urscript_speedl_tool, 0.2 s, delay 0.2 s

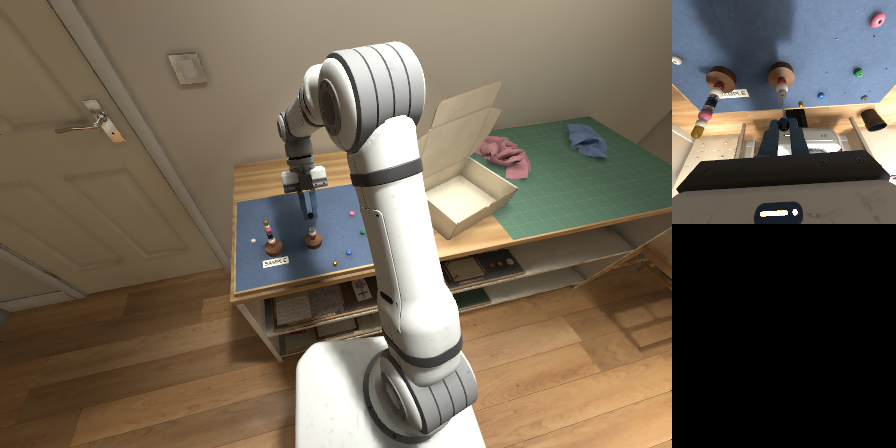R -70 522 465, 13 86 -49, 97 0 26, 14. Camera 1456, 0 77 64, 100 0 0

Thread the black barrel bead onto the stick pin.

speedl(in_tool([0.045, 0.000, 0.076, 0.00, 0.00, 0.00]), a=5)
rq_move(234)
